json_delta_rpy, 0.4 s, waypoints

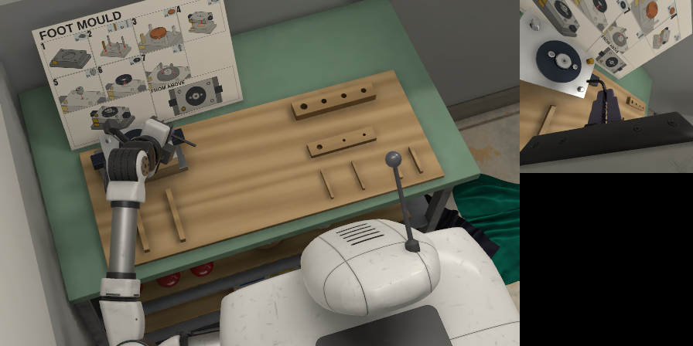R 738 182 175, 61 -43 -66, 45 -50 74, 4. Base. Camera -196 278 1684, 46 -15 -88, -30 -95 1

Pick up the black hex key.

{"arm": {"position": {"x": 26.3, "y": 60.7, "z": 2.7}, "rotation": {"roll": -11.9, "pitch": -4.7, "yaw": 21.4}, "grip": 0.00}}
